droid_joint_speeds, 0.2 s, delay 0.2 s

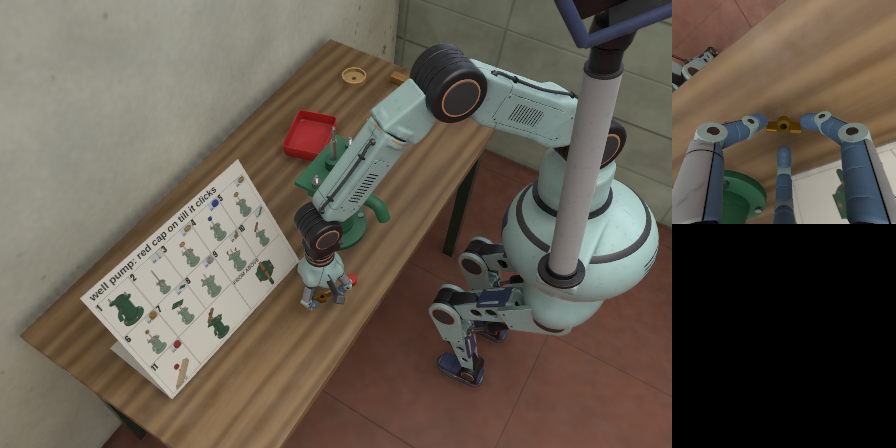R joints -52 46 89 -13 40 34, 305 446 755, 0 -1 -100, 88 47 -1, 44, tips 0 -30 147, 26 15 146, -26 15 146. Torso joints 210. Base. Camera -79 982 1897, 32 -50 -80, -84 -54 0

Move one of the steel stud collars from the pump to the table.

[-0.01, -0.41, 0.03, 0.07, 0.36, -0.14, 0.69, 0.000, 0.000, 0.000, 0.000, 0.000, 0.000, 0.000, 0.000, 0.000, 0.000, 0.000, 0.000, 0.00]
